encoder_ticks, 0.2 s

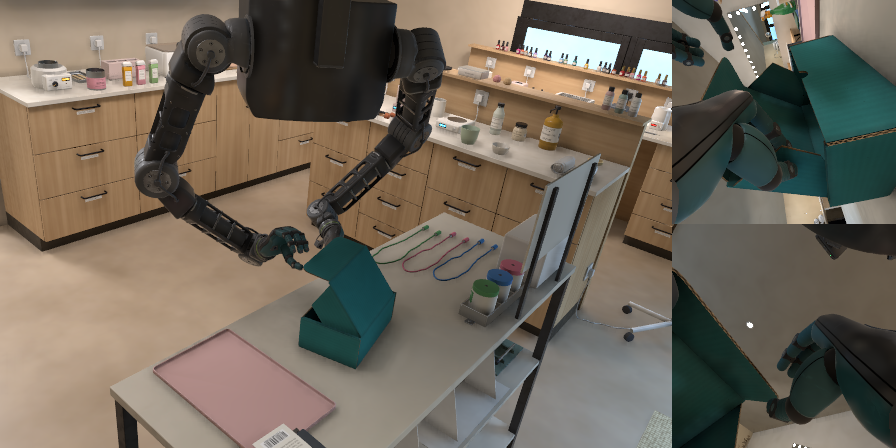R joints -9 25 -90 75 -132 -102 126, 151 -36 1066, 96 26 -10, 8 8 99, 36, tips 15 22 124, 21 73 125, 4 72 125, -13 73 121. L joints -41 22 -56 88 -119 -76 58, 108 134 989, 71 62 -33, -69 70 -17, 0, tips 16 -35 124, 21 -47 124, 5 -49 123, -12 -50 121. Torso joints 662. Base. Camera 1311 -389 1770, -84 31 -45, 30 95 11
1950,2336,1029,2902,549,890,3478,36,15,22,124,21,73,125,4,72,125,-13,73,121,1583,2300,1408,3052,698,1183,2702,0,16,-35,124,21,-47,124,5,-49,123,-12,-50,121,662,0,0,2048

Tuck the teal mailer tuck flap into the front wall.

1966,2346,1027,2933,565,948,3468,33,15,25,124,21,71,125,4,71,125,-13,69,121,1585,2303,1407,3052,698,1186,2707,0,18,-57,115,19,-30,115,5,-43,121,-12,-48,120,662,0,0,2048
